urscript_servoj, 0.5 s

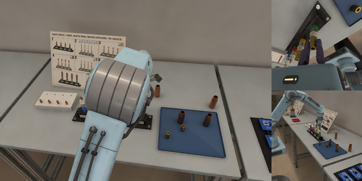R joints 33 33 26 95 -34 65 -159, 563 -144 145, 0 0 -100, -65 -76 0, 17. Torso joints 505. Base. Camera 48 -173 717, 71 6 -70, 6 -100 -3
servoj([0.5844, 0.5695, 0.4471, 1.6663, -0.5969, 1.1415, -2.7809])
rq_move(193)
set_torso([0.505])
set_base([0.000, 0.000, 0.0000])

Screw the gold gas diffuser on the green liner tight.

servoj([0.5559, 0.5610, 0.4065, 1.6700, -0.5660, 1.1330, -2.6222])
rq_move(255)
